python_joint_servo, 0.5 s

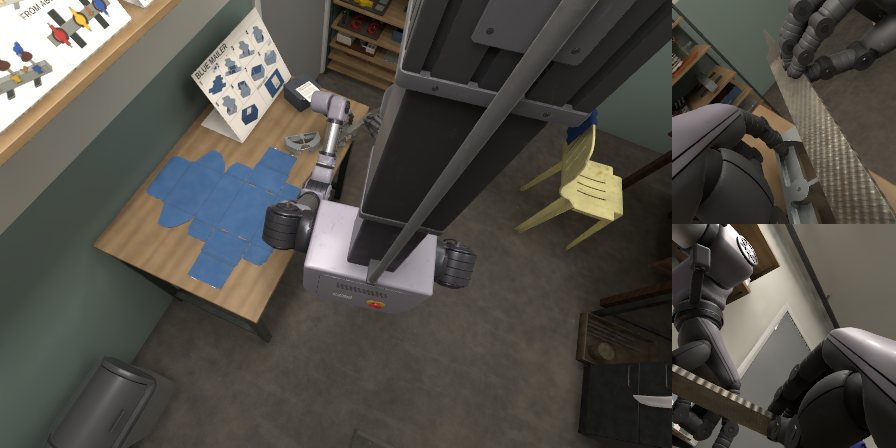R joints 31 -9 66 117 -52 -107, 666 63 903, 60 79 -10, 6 9 99, 0, tips 14 39 124, 21 53 125, 5 55 125, -12 57 122, -29 50 109. L joints 41 -7 85 12 -93 -25, 650 164 854, 1 0 -100, -85 53 -1, 55, tips 15 1 124, 25 -96 123, 5 -43 74, -11 -40 66, -27 -37 60. Torso joints 317. Base. Camera -300 98 1940, 43 -1 -90, 20 -97 10
right.servo_j([0.537, -0.158, 1.149, 2.035, -0.908, -1.875])
right.gripper.move(0.000)
right.move_thumb(0.014, 0.039, 0.124)
right.move_index(0.021, 0.053, 0.125)
right.move_middle(0.005, 0.055, 0.125)
right.move_ring(-0.012, 0.057, 0.122)
right.move_little(-0.029, 0.050, 0.109)
left.servo_j([0.724, -0.124, 1.487, 0.204, -1.631, -0.432])
left.gripper.move(0.055)
left.move_thumb(0.015, 0.001, 0.124)
left.move_index(0.025, -0.096, 0.123)
left.move_middle(0.005, -0.043, 0.074)
left.move_ring(-0.011, -0.040, 0.066)
left.move_little(-0.027, -0.037, 0.060)
torso.move(0.317)
base.move(0.000, 0.000, 0.000)

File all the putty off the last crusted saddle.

right.servo_j([0.540, -0.159, 1.147, 2.040, -0.906, -1.873])
right.move_thumb(0.022, 0.075, 0.104)
right.move_index(0.019, 0.034, 0.116)
right.move_middle(0.005, 0.040, 0.117)
right.move_ring(-0.012, 0.050, 0.119)
left.servo_j([0.738, -0.102, 1.440, 0.213, -1.578, -0.412])
left.gripper.move(0.080)
left.move_thumb(0.014, 0.017, 0.120)
left.move_index(0.027, -0.114, 0.120)
left.move_little(-0.027, -0.038, 0.059)
